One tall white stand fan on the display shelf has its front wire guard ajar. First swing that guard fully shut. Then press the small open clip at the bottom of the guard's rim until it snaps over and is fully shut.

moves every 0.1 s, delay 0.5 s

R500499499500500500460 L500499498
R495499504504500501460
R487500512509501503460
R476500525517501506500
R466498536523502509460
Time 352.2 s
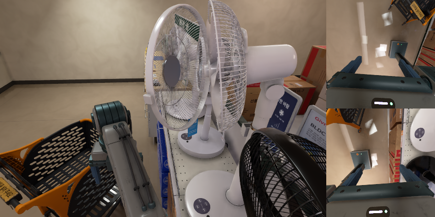C530 R469614343500600500600500508110e502595267 L205575321500600500600500508110e214546235

R458495547529501513460
R454491554532501517460
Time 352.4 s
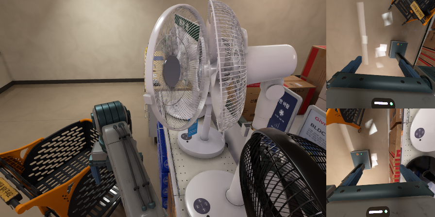C530 R469615343500600501600500508110e502595267 L205575321500600500600500508110e214546235

R454487559533501521460
R458483562533501523476
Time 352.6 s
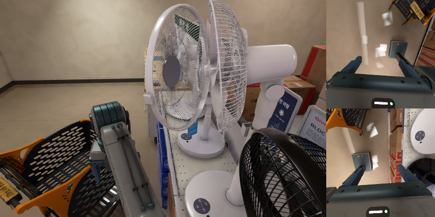C530 R466615347498600509600502507082e502595267 L205574321500600500600500508110e214546235

R465479563532501525500
R472477562532501526500
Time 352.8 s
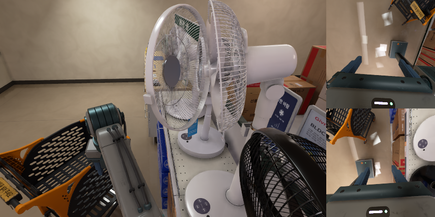C530 R459615354492597524600507507043e502595266 L205574321500600500600500508110e214546235

R480475561531502528500e504556531
R487474560530503529500e501557530
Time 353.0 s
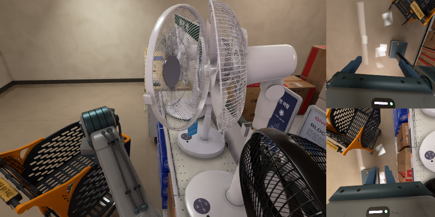C530 R451613364482589542598516509002e502597268 L205575321500600500600500508110e214546235

R496475557528504528500e499536518 L500499499
R504477551527505527500e498534516
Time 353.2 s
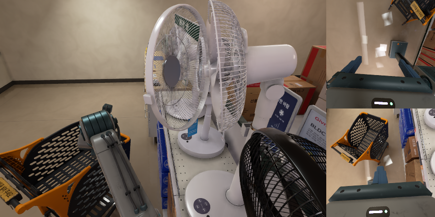C530 R445610375472577558596527512000e503600270 L205575321500600500600500508110e214546235

R511480546526506526500e495546519
R519483543526507527500
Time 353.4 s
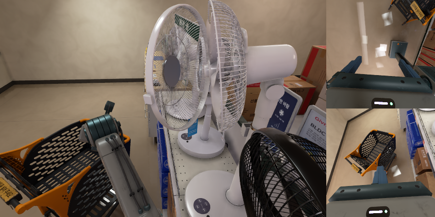C530 R441607386461560570591538517000e504610275 L205575321500600500600500508110e214546235

R527486541526508528500
R535491538527509529500
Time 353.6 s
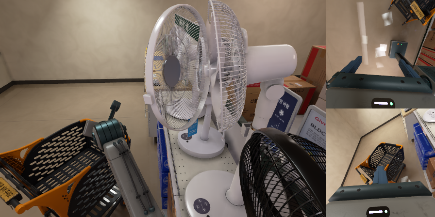C530 R441603396455540579584549523000e504617279 L205574322500600500600500508110e214546235

R540495533527511529500
R544500527527512529500
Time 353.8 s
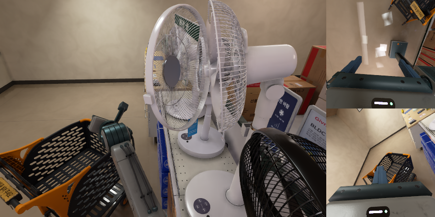C530 R442599404453521586577557529000e504623282 L205575322500600500600500508110e214546235

R546503520526513528500
R547507513526513528500
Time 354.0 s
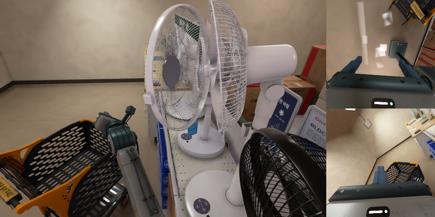C530 R446597411455500589569564535000e502634286 L205575321500600500600500508110e214546235

R547510507526514528500
R546512501526514528500
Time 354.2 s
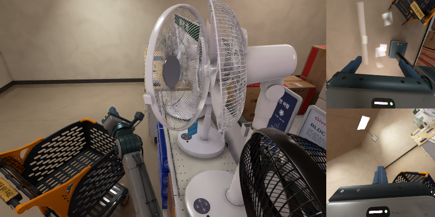C530 R452596418461479590560569542000e499645290 L205575322500600500600500508110e214546235

R544512497526515528500
R541511492526515527500
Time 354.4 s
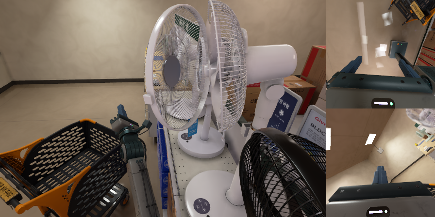C530 R460596422472460587551571549000e495655293 L205574322500600500600500508110e214546235

R537511487527515527500
R532509483527514527500
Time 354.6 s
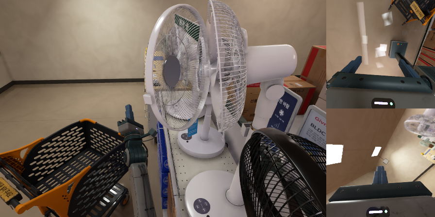C530 R468598423486443581544570556000e489665296 L205574321500600500600500508110e214546235

R527508480528513527500
R523507477528513527500
